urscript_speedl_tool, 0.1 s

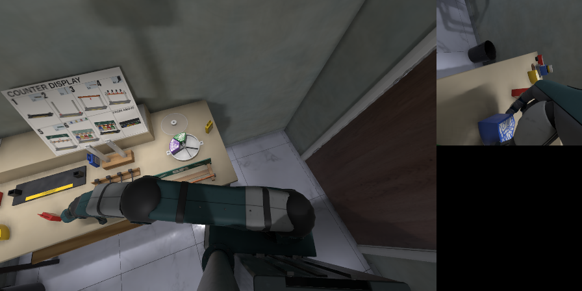R -586 772 105, -26 86 43, -86 0 -51, 30, tips 15 15 124, 15 75 126, 6 44 69. Base. Head 2 62. Camera 804, 0 88 47, 100 0 0

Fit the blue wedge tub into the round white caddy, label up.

speedl(in_tool([0.000, 0.000, 0.000, 0.00, 0.04, 0.05]), a=5)
rq_move(215)
set_thumb([0.000, 0.000, 0.000])
set_index([0.000, 0.000, 0.000])
set_middle([0.000, 0.000, -0.014])
set_base([0.000, 0.000, 0.00])
set_head([0.00, 0.00])
